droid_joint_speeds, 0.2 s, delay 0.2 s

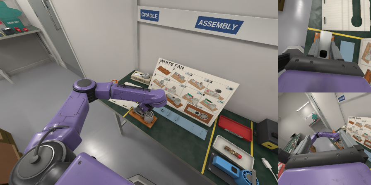R joints 144 108 94 141 131 58 -5, 291 -190 1429, 47 88 -7, 81 -47 -36, 94. L joints 84 37 83 105 7 144 89, 489 214 990, 11 56 -82, 98 -19 0, 36. Torso joints 827. Base. Camera 123 35 1544, 63 30 -72, 44 -90 0

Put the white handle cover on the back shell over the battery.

[0.00, 0.00, 0.00, 0.00, 0.00, 0.00, 0.00, 0.00, -0.04, -0.03, 0.00, -0.02, -0.01, -0.02, 0.03, 0.65, 0.000, 0.000, 0.000, 0.00]
